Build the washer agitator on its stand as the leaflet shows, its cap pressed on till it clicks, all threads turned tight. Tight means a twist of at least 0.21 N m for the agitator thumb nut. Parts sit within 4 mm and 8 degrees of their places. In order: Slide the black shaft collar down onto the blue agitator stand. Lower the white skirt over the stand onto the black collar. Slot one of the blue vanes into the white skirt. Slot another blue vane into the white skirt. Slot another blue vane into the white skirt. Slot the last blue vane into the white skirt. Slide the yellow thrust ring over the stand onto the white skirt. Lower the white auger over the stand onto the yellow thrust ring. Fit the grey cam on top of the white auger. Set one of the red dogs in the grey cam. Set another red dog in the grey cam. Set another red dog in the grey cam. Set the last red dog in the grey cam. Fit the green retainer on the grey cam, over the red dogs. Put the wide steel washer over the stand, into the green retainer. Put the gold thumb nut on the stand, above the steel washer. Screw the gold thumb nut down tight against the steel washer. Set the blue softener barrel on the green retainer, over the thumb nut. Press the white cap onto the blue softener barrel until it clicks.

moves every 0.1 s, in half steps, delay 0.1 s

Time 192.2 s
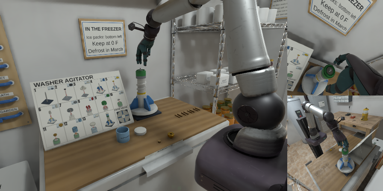C519 R499526470494600497460500592074t515503625i523589625m506594626r490540566l478539559e562462373

R550520393502422498500t500513500i500489500m500488500
R543542406502414498500t500504500i500495500m500489500
R537564418502410498500t500502500i500497500m500495500
R537582422502408500500t500498500m500499500
R539598420502412500500t500505499i500496499m500498499r500500499
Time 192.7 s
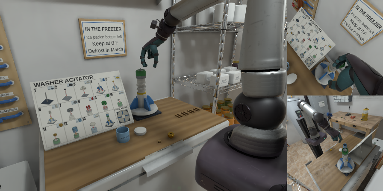C519 R508529450498600497419500558045t515516625i523576625m506576626r490540566l478539559e572459362

R539610418500416500500t500503500i500499500m500498500r500500501
R539618418502420500500t500506499i500497499m500496499r500500499
R539620418502424500500t500499500i500501500m500501500r500500501
R539622418502426502500t499500500m500501500
R539622418502426502500m500501501
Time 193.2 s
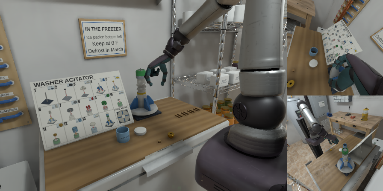C519 R516550435500600497400500505038t516520624i523573625m506574625r490540566l478539559e574459366

R539622418502426502500
R539620420502426500500m500499500
R539618420502428500500
R537614424502432500500
R532602431502438502500
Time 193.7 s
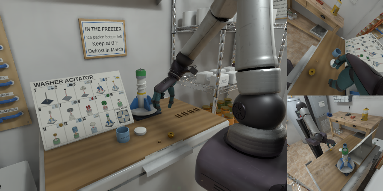C519 R524576418501600499412500453040t515519624i523574625m506574625r490540567l478539559e573463380

R529586441502448502500
R523566454500458502500
R518548466500470500500
R510528479500482500500
R505514489
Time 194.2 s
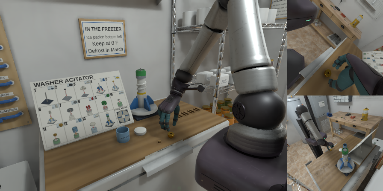C519 R528591408500600500430500429040t515519624i523574625m506574625r490540567l478539559e572467389

hold
hold
R502500498
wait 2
R500514498
R500528498
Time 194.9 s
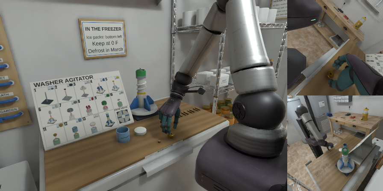C519 R529593407500600500432500426040t515519624i523574625m506574625r490540567l478539559e571468390

R498538498
R500536498
R500526498
hold
hold
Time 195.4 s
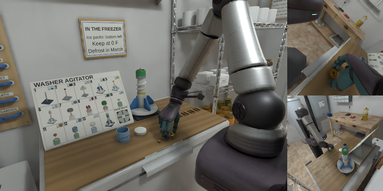C519 R528599407500600500432500426040t515519624i523574625m506574625r490540567l478539559e571471395

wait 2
Rt500505500i500496500m500495500
hold
Rm500495500
Rt500504500i500496500m500495500
Rm500495500
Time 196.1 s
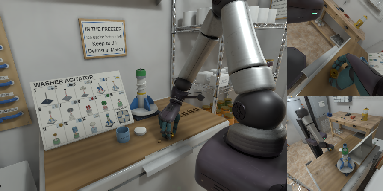C519 R528599407500600500432500427031t515524624i523570625m506569625r490540567l478539559e570471396

Rt500504500i500497500m500495500
Rt500504500i500497500m500495500
Rt500499500i500497501m500500499
Ri500497501
Ri500495500
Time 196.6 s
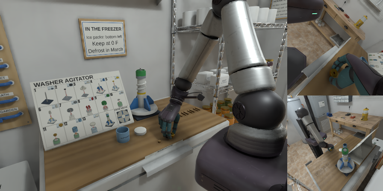C519 R528599407500600500432500427025t515526625i523566625m506565626r490540567l478539559e571471396

Rt500501499i500498499
Rt501509499i500496499m500497500r500500499
Rt502516497i499494498m500494499r500500497l501500498
Rt502519495i499491497m500492497
R500484502m500493497r500500497l501501497
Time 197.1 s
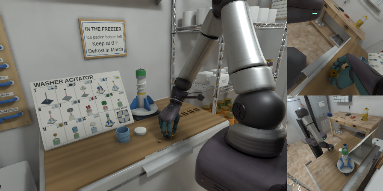C519 R528599407500600500432500427023t515527624i524564626m506564625r490540566l479539559e570471396

R497460508t501512497i499492498m500495498r500500497
R489430525500504500500r500500497l501500498
R476410550500510500500r500500497l500500498
R464396572500516500500t501513497i498491498r500500497l500500498
R456392588500518500500t502515496i498490497m499494498l500500498
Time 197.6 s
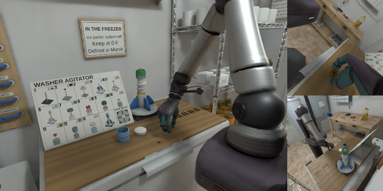C519 R527591410500600500431500428022t515527624i524564626m506564625r490540561l479540555e571468391

R453390593500518500500t502517496m499493498r500501497l500501498
R453390593500518500500t502518495l500501498
R453390593500520500500i498490497
R453390595502520500500m500493497r500501499l500501499
R451390595502520500500
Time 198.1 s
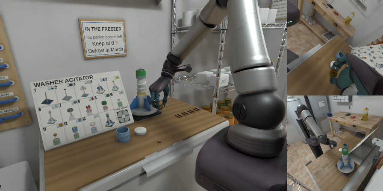C519 R518570428500600499423500437021t514527624i524564626m506563625r490541557l478541552e570466387

R451390595502518500500
R451390593500518500500r499501499l500500499
R453390593500520502500
R453390593500520502500
R453390595500520502500
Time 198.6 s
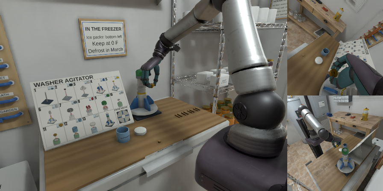C519 R508549447500600500415500447021t514527624i523564626m506563625r490542556l478542551e568468391

R453396597500520500500
R451406599500520500500
R451426597502520500500
R454452591502516500500
R461476578502512500500
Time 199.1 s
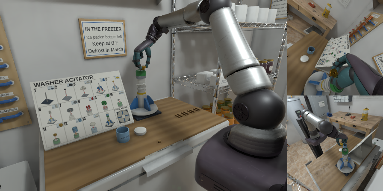C519 R498529466500600499409500459021t514527624i523564626m506563625r490542556l478542551e561477402

R469494561502508500500
R479502542500506500500
hold
hold
hold
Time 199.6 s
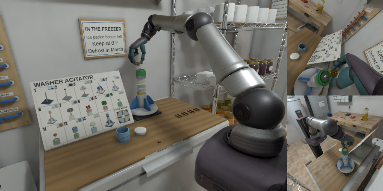C519 R492527478500600499406500465021t514527624i523564626m506563625r490542556l478542551e554489413

hold
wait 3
R504500496
R507502495
R511502493
R513504491
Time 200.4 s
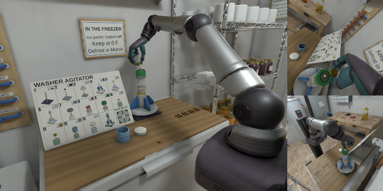C519 R492527478500600500406500465021t514527624i523564626m506563625r490542556l478542551e554489413

R513504491
R513506489502500500500
R513506489
R513506489
R511508493
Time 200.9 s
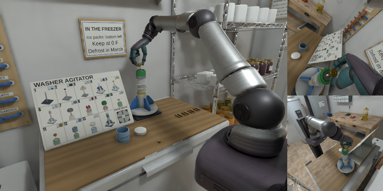C519 R494529477500600500406500465021t514527624i523564626m506563625r490542556l478542551e557486411

R509510495
R504510496
R502512498
R502514498
R502514500
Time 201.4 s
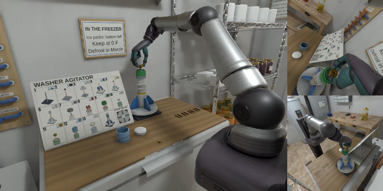C519 R495531476500600500406500465021t514527624i523564626m506563625r490542556l478542551e558484410

R502512498
hold
hold
R502500500
hold
hold
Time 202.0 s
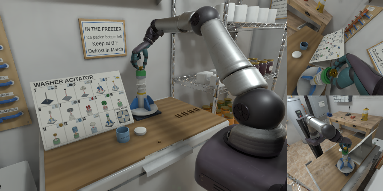C519 R495533476500600500406500465021t514528624i523564626m506563625r490542556l478542551e558484410

hold
R500500498500544500500t503525491i498485495m500489495r500501500e505460456
R500500498500586500500t503527490i498484494m500488494
R502500498500624500500t503529490i498483494m500488495
R502500498502638500500
R502500498502640500500
